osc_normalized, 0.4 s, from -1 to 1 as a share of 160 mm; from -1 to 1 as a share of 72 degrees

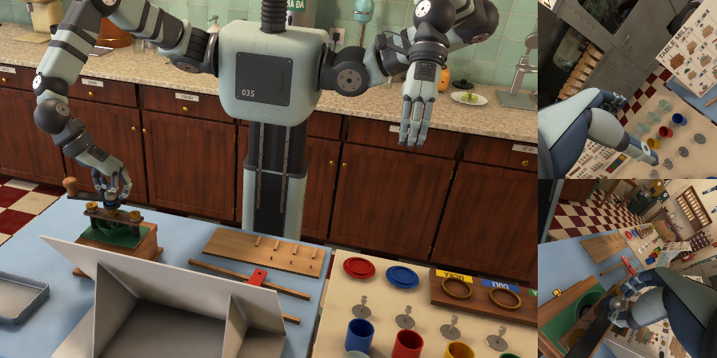R 464 -246 203, -1 1 -100, -11 99 1, 33, tips 13 16 105, 20 62 106, 5 62 105, -8 34 55. L 438 343 445, 0 0 -100, -100 0 0, 81, tips 13 10 103, 18 -89 104, 3 -89 105, -11 -90 102. Base. Camera 1241 282 776, -84 -19 -51, -25 97 6

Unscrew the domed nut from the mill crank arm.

[0.001, 0.001, 0.001, -0.008, 0.002, -0.656, 0.18, 0.000, 0.000, 0.000, 0.000, 0.000, 0.000, 0.000, 0.000, 0.000, 0.000, 0.000, 0.000, 0.000, -0.004, 0.001, 0.000, 0.000, 0.000, -1.00, 0.000, 0.000, 0.000, 0.000, 0.000, 0.000, 0.000, 0.000, 0.000, 0.000, 0.000, 0.000, 0.000, 0.000, 0.000]
